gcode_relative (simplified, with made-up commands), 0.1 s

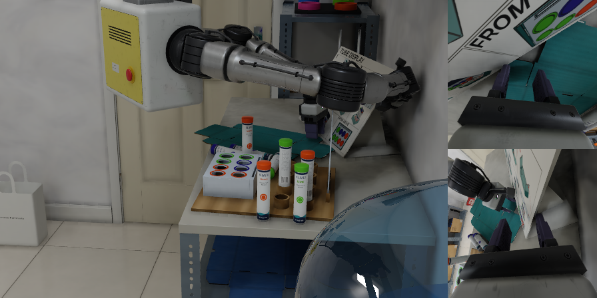R 564 -328 1041, 24 82 -51, 82 -45 -34, 46. L 524 -120 894, 5 -5 -100, -89 -45 -2, 45. Base. Camera -742 -1607 1528, 49 80 -34, 85 -53 0

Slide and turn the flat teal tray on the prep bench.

T1 G91 G1 X0.0 Y0.0 Z0.0 A0.0 B0.0 C0.0 S38.5
